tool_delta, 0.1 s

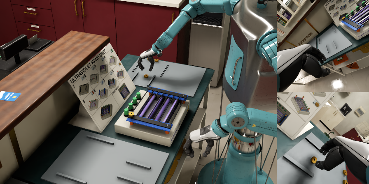R 28 999 1727, 0 100 0, -92 0 39, 33, tips 15 23 124, 24 70 125, 6 71 125. L 200 867 883, 0 100 0, 99 0 -15, 29, tips 15 -25 124, 23 -69 125, 7 -69 125. Base. Camera 1070, -1 56 83, 100 2 0

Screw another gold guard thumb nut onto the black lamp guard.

R500501502500500500501t500500500i500500500m500500500 L500500500500500500501t500500500i500501500m500500500 B500500500
